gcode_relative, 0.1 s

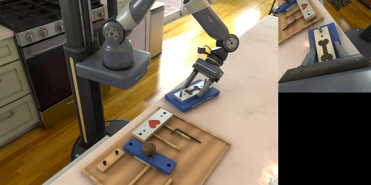R 458 -84 40, -32 -63 -71, -89 46 0, 66. Base. Camera 630 -897 609, -37 72 -59, 89 46 0

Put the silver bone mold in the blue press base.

G91 G1 X0.0 Y0.0 Z3.7
